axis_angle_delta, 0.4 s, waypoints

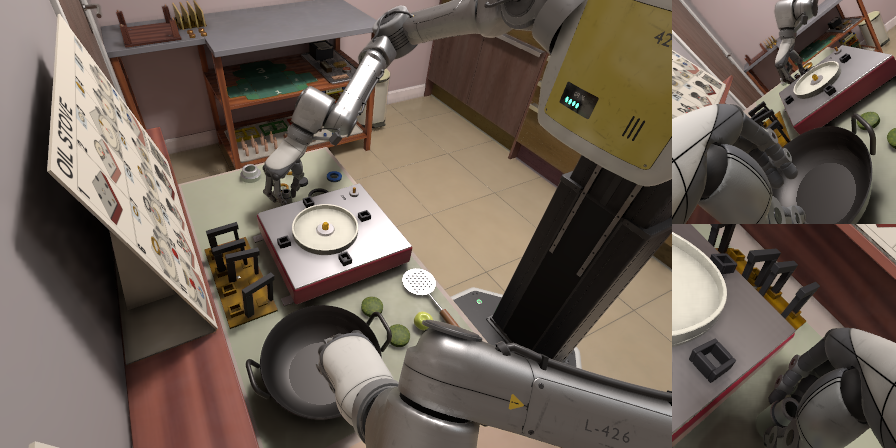R 563 -404 42, 0 0 -100, 97 25 0, 19, tips 16 32 134, 26 67 136, 6 68 135, -11 45 61. L 666 140 158, 0 -20 -98, 1 98 -20, 26, tips 15 -30 134, 25 -71 135, 7 -72 135, -11 -43 71. Base. Camera 799 350 699, -32 -64 -69, -90 44 1

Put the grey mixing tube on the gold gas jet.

right position: -0.9 4.7 6.9; rotation: -0.06 -0.02 -1.00 0.6; gripper: 0.4; thumb: 0.0 2.0 -0.6; index: -0.2 -1.2 -0.4; middle: 0.0 -0.9 -0.3; ring: 0.0 0.2 -0.1
left position: 0.0 0.1 0.0; rotation: 0.12 -0.35 0.93 0.4; gripper: 2.6; thumb: 0.0 0.0 0.0; index: 0.0 0.0 0.0; middle: 0.0 0.0 0.0; ring: 0.0 0.0 0.0
base: 0.0 0.0 0.0
